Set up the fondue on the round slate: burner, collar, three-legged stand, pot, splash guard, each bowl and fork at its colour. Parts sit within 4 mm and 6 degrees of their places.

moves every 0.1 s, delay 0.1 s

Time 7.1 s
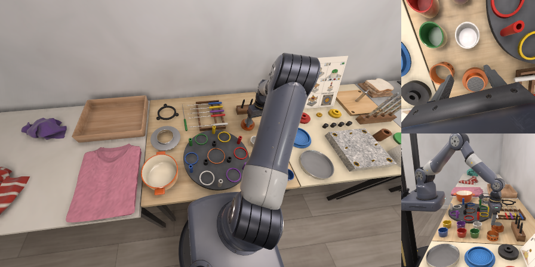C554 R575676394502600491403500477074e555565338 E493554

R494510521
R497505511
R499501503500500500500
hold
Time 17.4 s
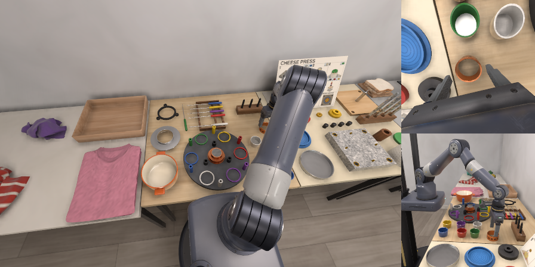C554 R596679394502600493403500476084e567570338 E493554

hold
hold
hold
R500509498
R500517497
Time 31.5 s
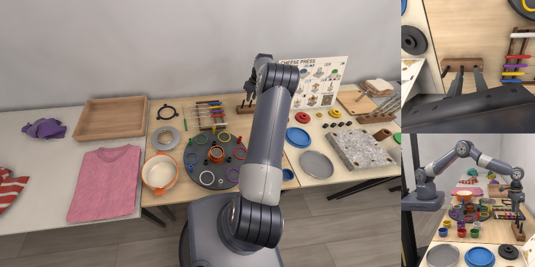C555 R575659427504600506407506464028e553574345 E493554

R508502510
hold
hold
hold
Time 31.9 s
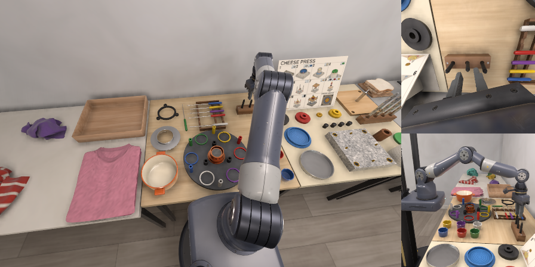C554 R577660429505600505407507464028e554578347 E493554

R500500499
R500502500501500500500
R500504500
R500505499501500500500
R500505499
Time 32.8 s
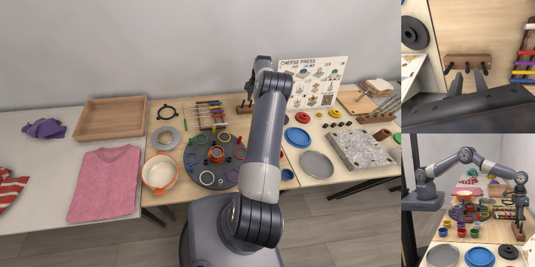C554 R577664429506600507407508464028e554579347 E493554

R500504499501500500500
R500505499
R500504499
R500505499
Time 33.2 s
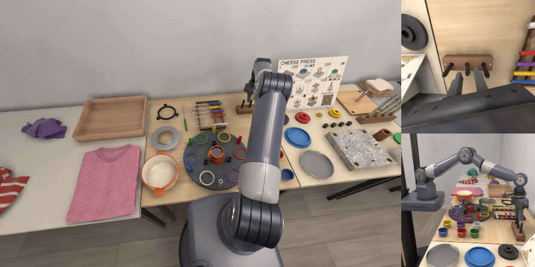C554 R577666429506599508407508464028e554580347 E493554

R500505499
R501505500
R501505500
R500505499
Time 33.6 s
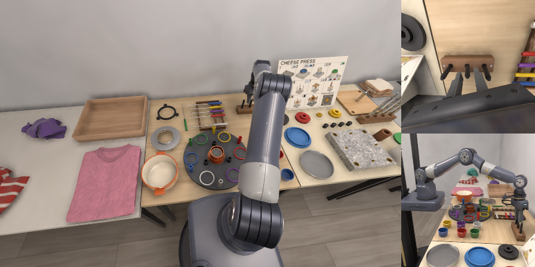C554 R577668430506599508407508464028e554582348 E493554

R500505499
R500505499
R501505500
R501504500
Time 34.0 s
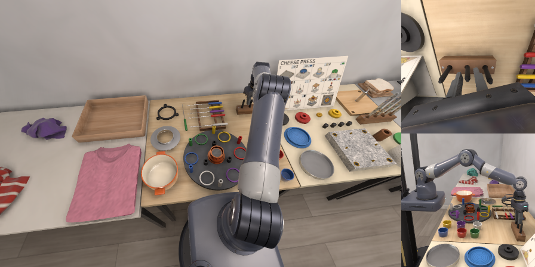C554 R577671430506599508407508464028e555583348 E493554

R500504499
R500505499
R500506499
R500505499
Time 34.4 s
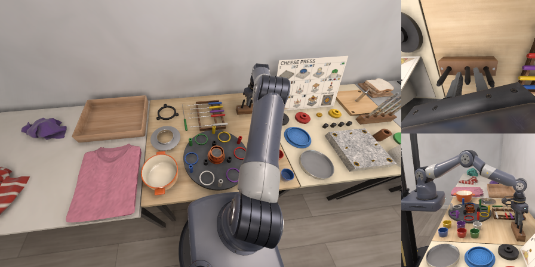C554 R577673430506600508407508464028e555585349 E493554

R501504500
R501504500
hold
R500500499
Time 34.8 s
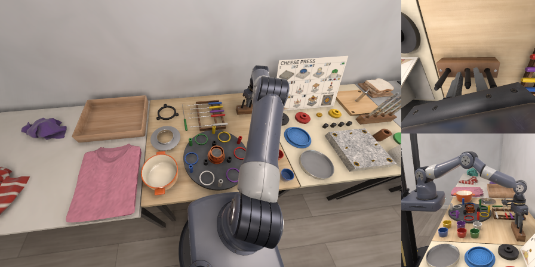C555 R578676430506600508407508464028e555586349 E493554

R500499499500500500472
hold
hold
hold
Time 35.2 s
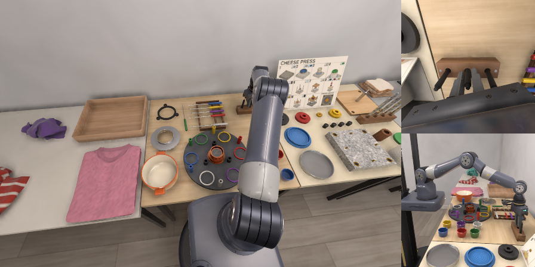C555 R578676430506600508407508464012e555586349 E493554

hold
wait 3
R500487501
R500475501
R497465493
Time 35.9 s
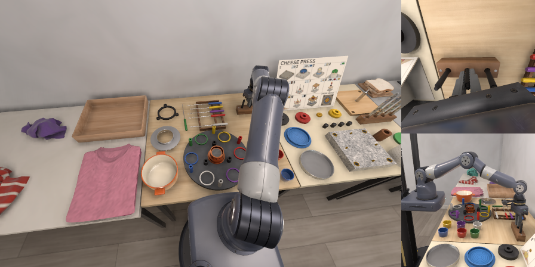C555 R578672430506600508407508464011e555584349 E493554

R491462483
R483465472
R477474464
R472482458
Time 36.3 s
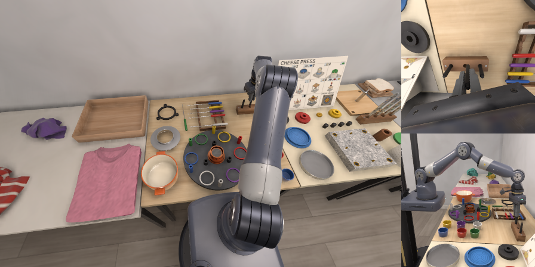C555 R571657420506599509407508464011e551565340 E493554

R470488455
R467494454
R466498454
R466502456
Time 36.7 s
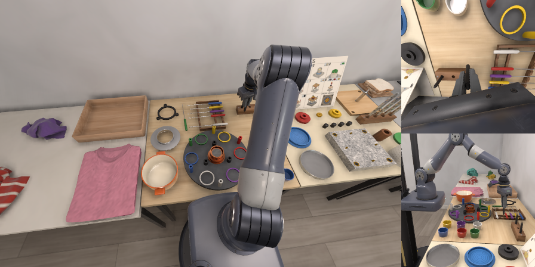C554 R557654401506599509407509464011e543549327 E493554

R464504456
R463507459
R462508460
R462510462
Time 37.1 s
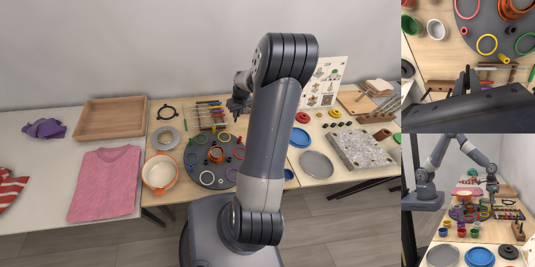C554 R543657385506599509407508464011e536541318 E493554

R461511463499500501500
R463510467498500502500
R465510470497500503500
R473508477495500504500
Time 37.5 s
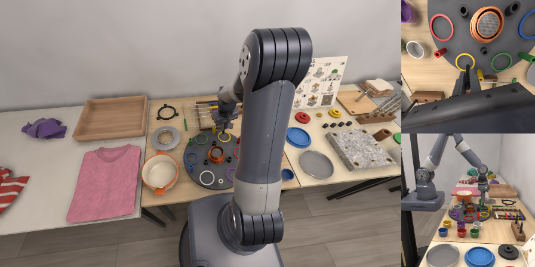C554 R526662370504600507407506464011e528538314 E493554

R481506483495500504500
R490503490497500503500
R497500497
hold
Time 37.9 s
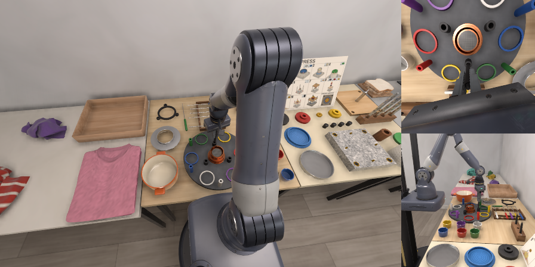C554 R519664364500600502407500464011e527538314 E493554

hold
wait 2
R501500500
R502500500
hold
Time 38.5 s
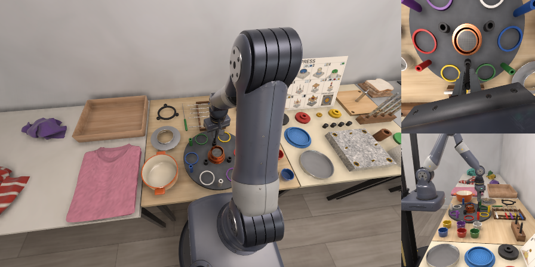C554 R519665365500600502407500464011e527538314 E493554

R501499500
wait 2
R500500499
R500501500
R500503500
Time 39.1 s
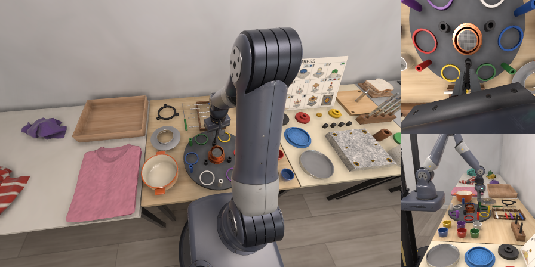C554 R519665365500600502407500464011e527539315 E493554

R500504500
R501505499
R501505499
R501504499
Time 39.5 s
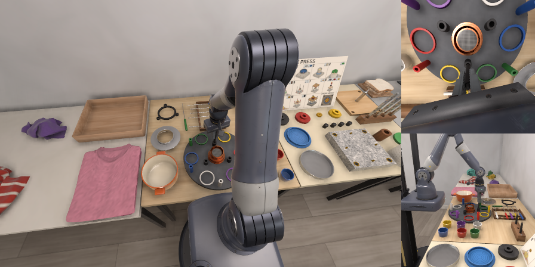C554 R519667365500600502407500464011e526540317 E493554

R500503499
hold
R500501500
R501502500
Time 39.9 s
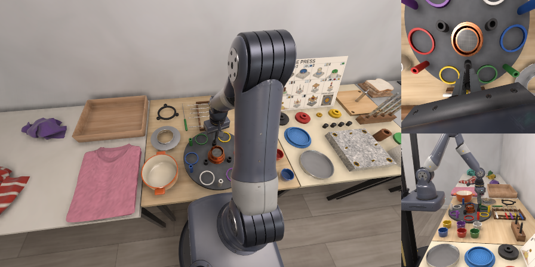C554 R519668365500600502407500464011e526540317 E493554

R501503500
R501504499
R500505499
R500505499
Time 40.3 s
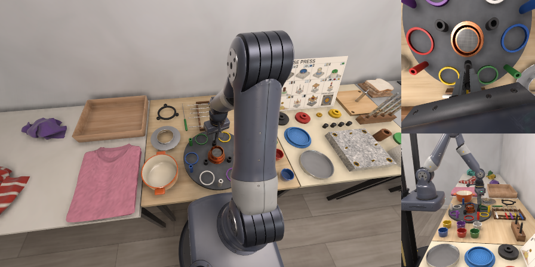C554 R519670365500600502407500464011e526541319 E493554

R501505500
R501505500
R500505499
R500504499500500500500
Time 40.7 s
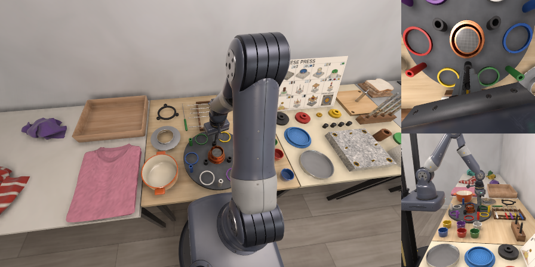C554 R519673365500600502407500464011e526543321 E493554

hold
hold
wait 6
R501499500500500500513
hold
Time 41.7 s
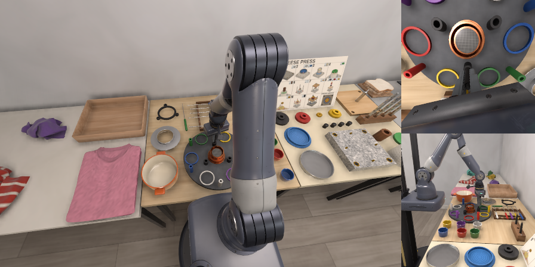C554 R519673365500600501407500464013e526543321 E493554

hold
hold
hold
hold
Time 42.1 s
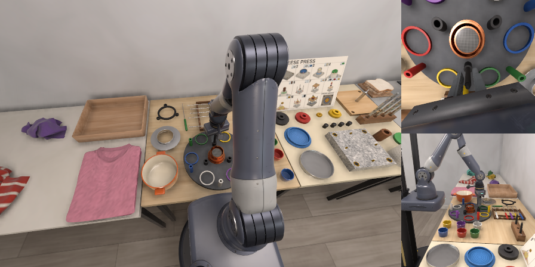C554 R519673365500600501407500464024e526543321 E493554

R499488498
R499475499
R502466502
R505465507
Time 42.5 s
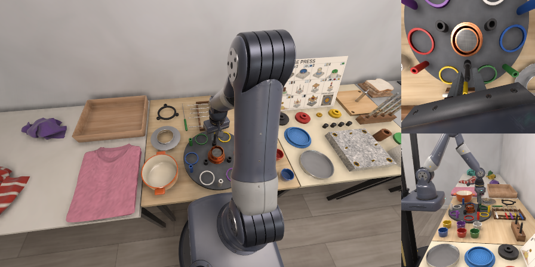C554 R519664365500600501407500464024e527538315 E493554

R511469515
R517475523
R523483531
R526490535500500500504
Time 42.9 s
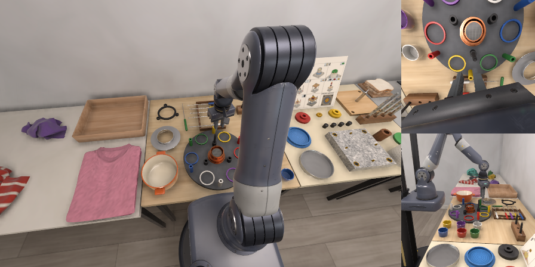C554 R527653377499600501407500464026e531537313 E493554

R529495540
R531498543500500500500
R533502544
R533505544
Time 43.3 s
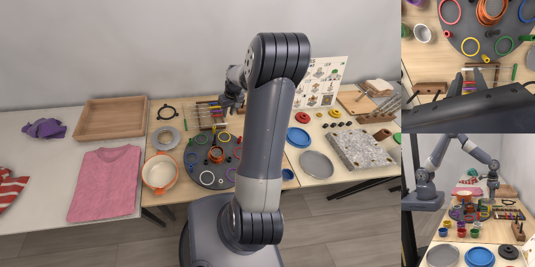C554 R539652393499600501407499463028e536545324 E493554

R533507544
R532507543
R532508542
R531509541
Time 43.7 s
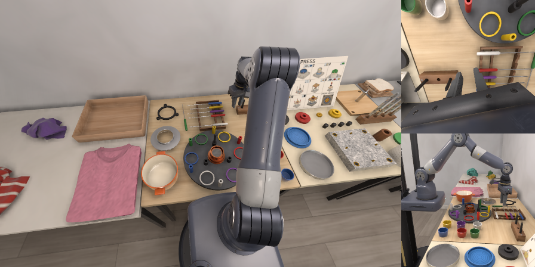C554 R553655412499600500407499463028e543559337 E493554

R528509538
R524508534
R520506527
R514504519
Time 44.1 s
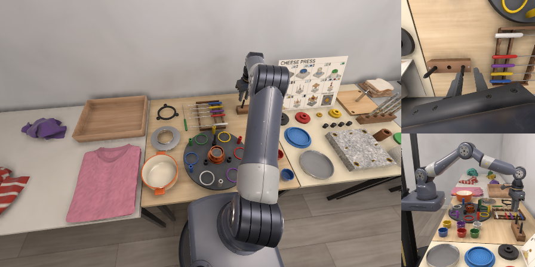C555 R564659427499600500407499463028e549577347 E493554

R507502510
R503500503
hold
hold
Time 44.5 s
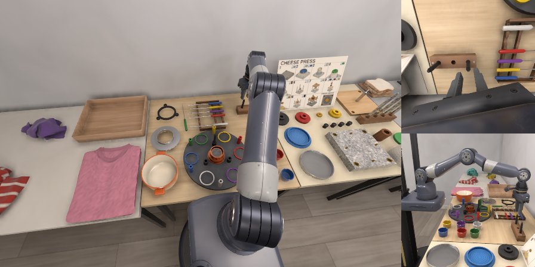C555 R566660429499600501407500463028e550581348 E493554

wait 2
R499499499
hold
R499499499
hold
